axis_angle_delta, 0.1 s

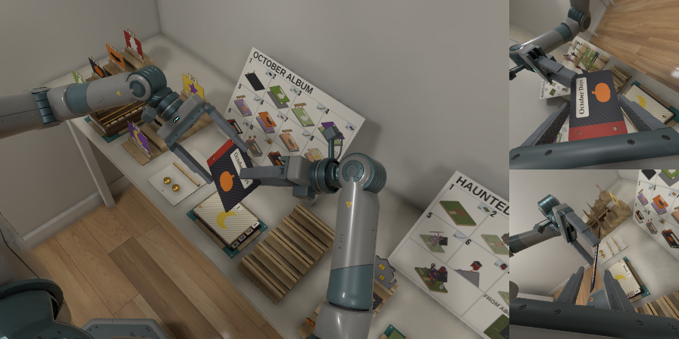R 561 -81 252, -24 79 -56, 64 -30 -71, 46. L 557 8 226, 17 -84 -52, -64 30 -71, 113. Base. Camera 170 -423 922, 47 41 -78, 70 -71 5

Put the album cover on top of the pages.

right position: 0.0 0.0 0.0; gripper: 6.0
left position: 0.0 0.0 0.0; rotation: -0.82 -0.50 0.28 0.1; gripper: 10.9
base: 0.0 0.0 0.0
